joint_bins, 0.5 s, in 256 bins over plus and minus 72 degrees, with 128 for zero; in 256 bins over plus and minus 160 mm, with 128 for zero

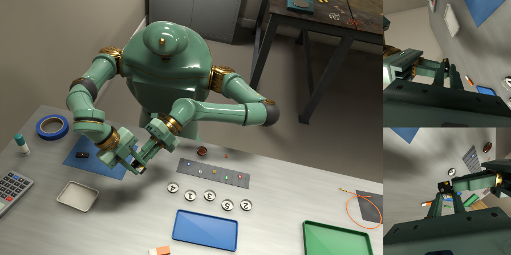R joints 131 4 -65 38 145 -114 28, 721 13 145, -1 60 -80, -78 50 38, 24. L joints 136 36 -90 114 67 -61 143, 686 17 140, 77 -51 -39, -1 60 -80, 13. Torso joints 38. Camera 1233 167 908, -68 -2 -73, -14 99 10

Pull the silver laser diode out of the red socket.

129 127 128 125 129 126 128 33 128 128 128 128 128 128 128 0 128
